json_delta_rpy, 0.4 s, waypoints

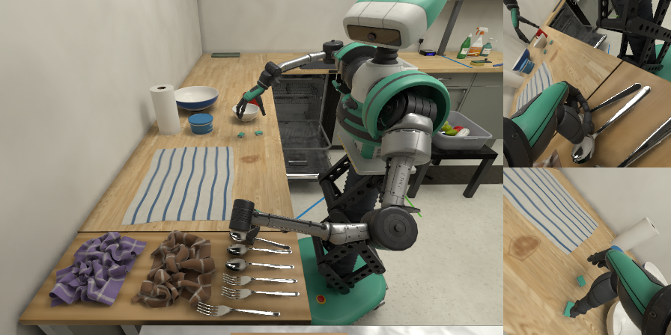R 422 -322 1041, -1 0 -100, 96 27 -1, 96, tips 15 -12 123, 21 106 124, 4 106 125, -13 107 122, -28 104 102. L 410 314 919, 7 -1 -100, 20 98 0, 0, tips 18 -36 107, 19 -51 108, 6 -44 69, -10 -40 61, -21 -39 55. Base. Camera 397 856 1557, 2 -82 -57, -100 -2 -1

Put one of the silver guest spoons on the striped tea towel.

{"right": {"position": {"x": 0.1, "y": 0.1, "z": 0.0}}, "left": {"position": {"x": 0.1, "y": -0.1, "z": 9.7}, "thumb": {"thumb_x": 0.6, "thumb_y": -3.7, "thumb_z": -2.3}, "index": {"index_x": 0.6, "index_y": 3.8, "index_z": -2.0}, "middle": {"middle_x": 0.0, "middle_y": 0.0, "middle_z": -3.4}, "ring": {"ring_x": -0.1, "ring_y": -0.6, "ring_z": -2.2}, "little": {"little_x": 0.0, "little_y": -1.0, "little_z": -1.7}}}
